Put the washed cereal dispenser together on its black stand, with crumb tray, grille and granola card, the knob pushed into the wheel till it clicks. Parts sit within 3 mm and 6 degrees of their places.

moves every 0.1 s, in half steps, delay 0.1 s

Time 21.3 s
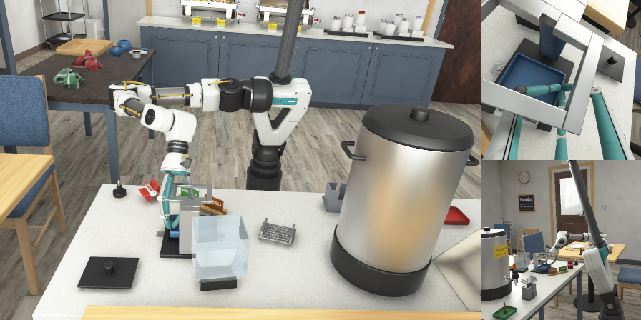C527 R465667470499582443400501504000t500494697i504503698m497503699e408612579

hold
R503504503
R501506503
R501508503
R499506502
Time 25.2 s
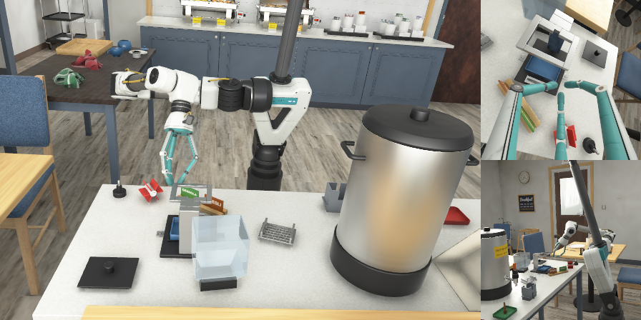C527 R465645492499582443400502505017t500485699i513507699m487508699e406605595

B505549501
B505548501
B504538501
B503521500
hold
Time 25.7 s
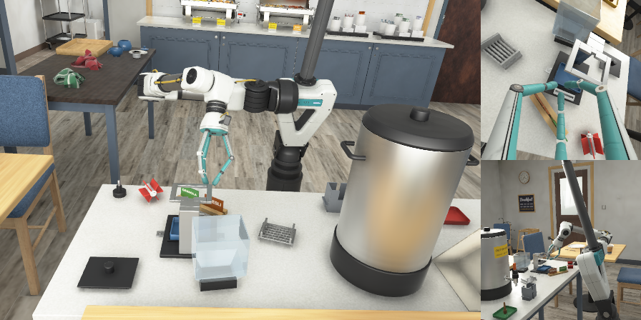C527 R491643493498582443400500504017t500485699i513507699m487508699e429606595

hold
hold
hold
hold
hold
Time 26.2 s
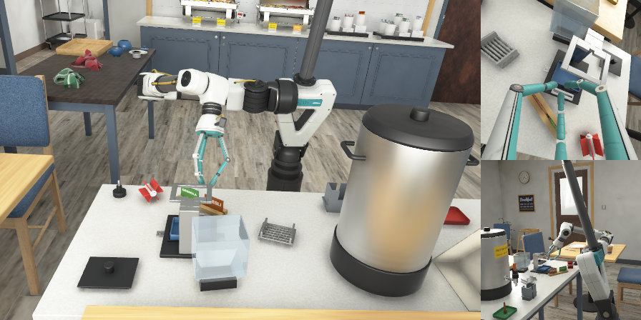C527 R487645492499582443400502505017t500485699i513507699m487508699e429605597

hold
hold
hold
R506496502
R525494502
R551492499
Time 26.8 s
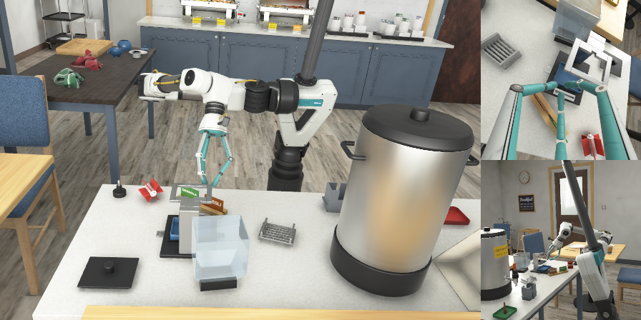C527 R489644492499582443400501505017t500485699i513507699m487508699e430605595

R586496485
R610508468499504502500
R628530455497512501500
R633552451495520502500
R631566465493524502500e587544340
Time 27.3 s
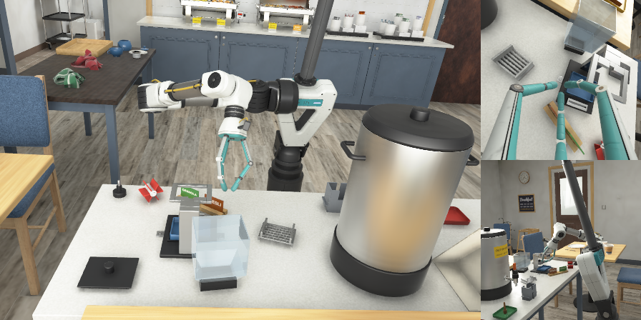C527 R506645488497582443400501507017t500485699i513507699m487508699e436610572

R623568481490526503500e596540357
R597556500493522502500
R570540512495518502500
R540524514
R521512512497506501500
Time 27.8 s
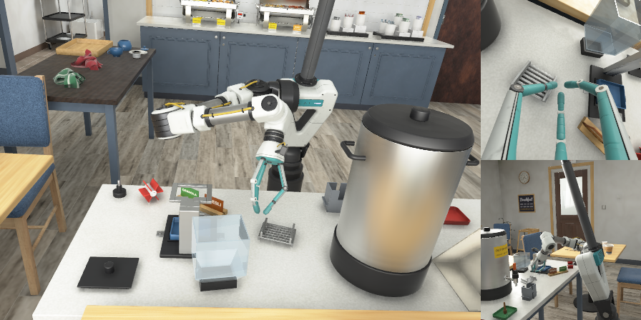C527 R529659483486579441403500524017t500485699i513507699m487508699e454619543

hold
hold
R503498503
hold
hold
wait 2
